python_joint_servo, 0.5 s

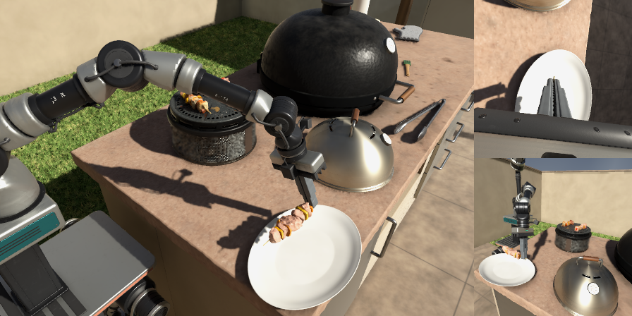R joints 28 63 -37 58 38 48 -61, 544 -540 101, 21 -29 -93, -6 -96 29, 2. Torso joints 280. Camera -66 -811 743, 60 52 -61, 65 -76 -1
arm.servo_j([0.484, 1.095, -0.652, 1.004, 0.666, 0.846, -1.058])
arm.gripper.move(0.002)
torso.move(0.280)

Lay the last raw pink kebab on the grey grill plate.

arm.servo_j([0.327, 0.859, -0.634, 1.195, 0.579, 0.877, -1.165])
arm.gripper.move(0.000)
